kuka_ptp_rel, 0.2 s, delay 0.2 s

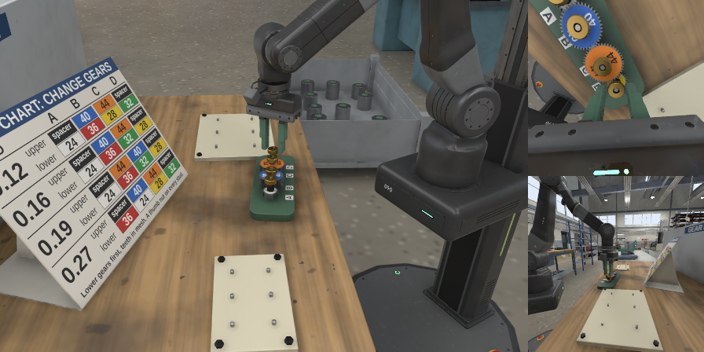R joints 14 29 98 0 53 132, 453 -165 74, 0 0 -100, 56 -83 0, 29. Torso joints 393. Camera 924 621 529, -43 -75 -50, -87 49 0

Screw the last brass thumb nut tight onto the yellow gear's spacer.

PTP_REL {A1 -0.16, A2 -0.06, A3 0.07, A4 -0.27, A5 -0.02, A6 -23.66}
